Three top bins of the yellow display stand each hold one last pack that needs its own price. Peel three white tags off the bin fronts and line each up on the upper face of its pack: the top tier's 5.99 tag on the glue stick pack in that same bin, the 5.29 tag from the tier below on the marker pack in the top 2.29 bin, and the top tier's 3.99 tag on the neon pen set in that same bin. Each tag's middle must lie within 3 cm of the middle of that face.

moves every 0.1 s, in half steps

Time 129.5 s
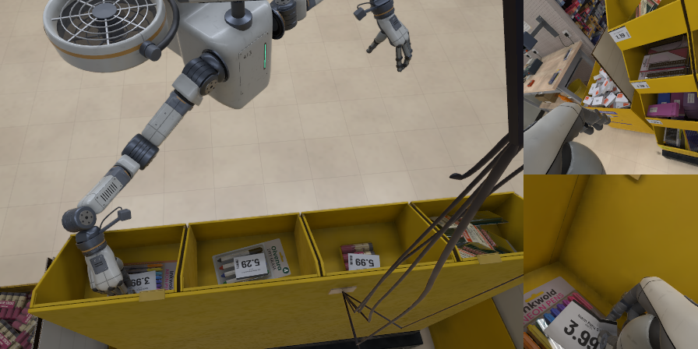C560 R416760312523596487533480408000t517538623i515564624m507543570r490541562l479539556e416735400 L600723485500600500424500565096t515512623i521394624m504394625r487393622l472396602e567702561

R501504496t499481502i500510501m500499504r500501503
R503502494t497480502i500509501r500500502l500500502
R503500492498500500500t498490500
R503498492t499498500i499501500m500501502r500499501
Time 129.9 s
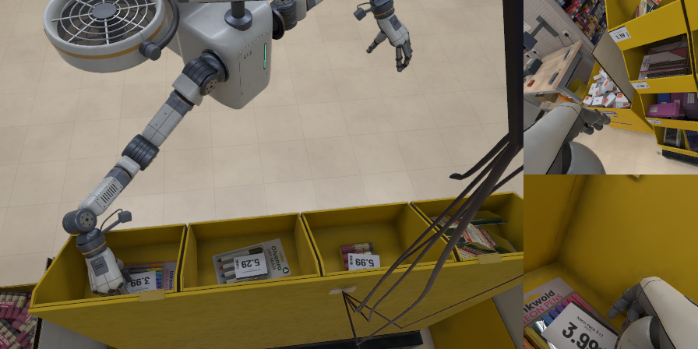C560 R416761311523596487533479408024t515519624i515574626m507542573r490541564l479539558e416734400 L600723485500600500424500565096t515512623i521394624m504394625r487393622l472396602e567702561

R503498494t500501500i500499500l500500501
R501492496r500499501
R500486498t500501500r500499501
R500478500
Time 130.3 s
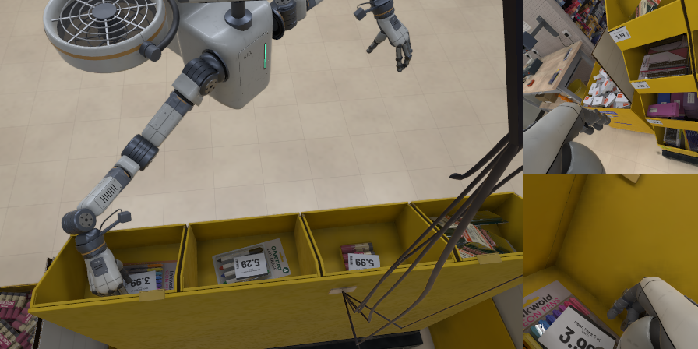C560 R417759310523596487533479408023t515520624i515573626m507543575r490540566l478539559e416733399 L600723485500600500424500565096t515512623i521394624m504394625r487393622l472396602e567702561

R500472500
R500480500
R500492500
hold
hold
